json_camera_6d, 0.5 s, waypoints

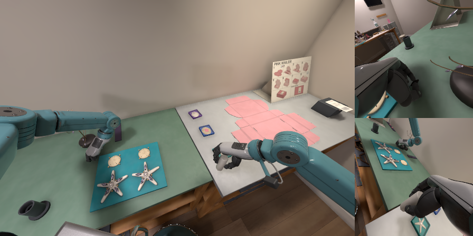R 175 176 465, -9 74 67, -76 -49 43, 21, tips 15 27 124, 21 64 125, 4 62 125. L -417 192 611, -36 60 71, 23 -68 70, 1, tips 18 -34 106, 18 -57 108, 7 -43 69. Base. Head 10 44. Camera 570, 0 -72 -70
{"right": {"position": [0.175, 0.176, 0.465], "rotation": [-0.641, 0.472, -0.605, -0.762, -0.485, 0.428], "gripper": 0.021, "thumb": [0.015, 0.027, 0.124], "index": [0.021, 0.064, 0.125], "middle": [0.004, 0.062, 0.125]}, "left": {"position": [-0.417, 0.192, 0.611], "rotation": [-0.904, -0.413, -0.112, 0.225, -0.682, 0.696], "gripper": 0.001, "thumb": [0.018, -0.034, 0.106], "index": [0.018, -0.057, 0.108], "middle": [0.007, -0.043, 0.069]}, "base": [0.000, 0.000, 0.000], "head": [0.176, 0.769]}

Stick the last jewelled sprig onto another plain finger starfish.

{"right": {"position": [0.175, 0.176, 0.465], "rotation": [-0.641, 0.472, -0.605, -0.762, -0.485, 0.428], "gripper": 0.006, "thumb": [0.016, 0.035, 0.123], "index": [0.021, 0.057, 0.124], "middle": [0.005, 0.061, 0.124]}, "left": {"position": [-0.370, 0.143, 0.574], "rotation": [-0.974, -0.170, -0.148, 0.059, -0.826, 0.561], "gripper": 0.000, "thumb": [0.018, -0.036, 0.106], "index": [0.018, -0.054, 0.107], "middle": [0.006, -0.043, 0.069]}, "base": [0.000, 0.000, 0.000], "head": [0.177, 0.769]}
